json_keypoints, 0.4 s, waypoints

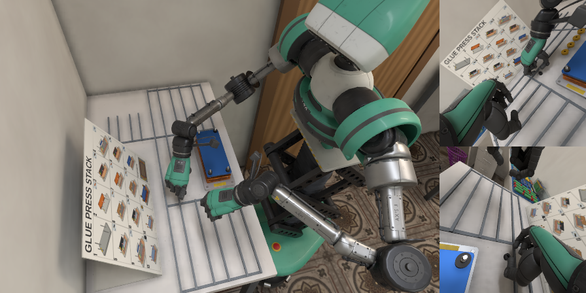R 512 45 23, 0 2 -100, 38 92 2, 10, tips 17 29 106, 18 64 107, 6 43 73, -10 40 65, -21 39 59. L 433 190 121, -1 -1 -100, -95 32 0, 9, tips 18 -30 107, 18 -64 108, 7 -43 74, -10 -40 66, -21 -39 60. Base. Camera 585 576 948, -21 -59 -78, -97 25 6
{"right": {"points": [511.7, 41.6, 143.0, 506.4, 30.7, 22.7, 517.9, 58.5, 23.4], "thumb": [17.3, 28.7, 105.7], "index": [17.7, 64.2, 107.1], "middle": [6.0, 43.5, 73.2], "ring": [-9.7, 40.2, 65.5], "little": [-21.4, 38.9, 59.0]}, "left": {"points": [434.1, 191.2, 241.0, 419.6, 194.8, 121.0, 446.8, 185.7, 120.9], "thumb": [17.8, -29.8, 106.5], "index": [18.2, -63.5, 108.1], "middle": [6.6, -43.4, 74.2], "ring": [-9.7, -40.1, 65.8], "little": [-20.9, -39.0, 59.6]}, "base": [0.0, 0.0, 0.000]}

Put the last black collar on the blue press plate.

{"right": {"points": [513.0, 40.5, 136.6, 507.7, 29.9, 16.2, 519.2, 57.4, 17.0], "thumb": [17.5, 28.8, 105.3], "index": [17.7, 64.9, 107.3], "middle": [6.0, 43.5, 74.0], "ring": [-9.8, 40.1, 66.2], "little": [-21.4, 39.0, 59.8]}, "left": {"points": [433.9, 191.1, 240.6, 419.4, 194.7, 120.7, 446.5, 185.7, 120.5], "thumb": [17.7, -29.5, 106.7], "index": [18.1, -63.6, 108.2], "middle": [6.6, -43.4, 73.6], "ring": [-9.7, -40.0, 65.7], "little": [-20.6, -39.0, 59.7]}, "base": [0.1, 0.0, 0.000]}
